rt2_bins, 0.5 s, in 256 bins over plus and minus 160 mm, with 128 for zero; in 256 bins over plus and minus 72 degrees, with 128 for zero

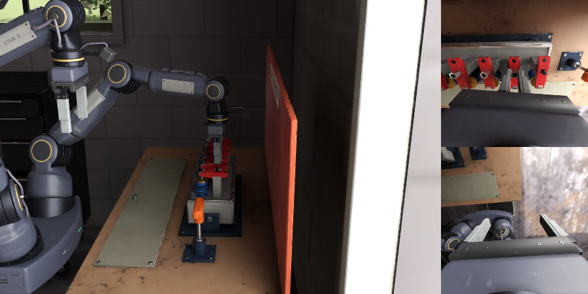R 309 -276 437, 0 0 -100, 0 -100 0, 110. L 604 172 187, 0 0 -100, -11 -99 0, 14. Base. Camera 672 -1368 738, -4 95 -32, 100 4 -1

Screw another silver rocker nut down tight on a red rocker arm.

0 128 128 128 128 128 128 0 128 128 128 128 128 27 255 128 128 128
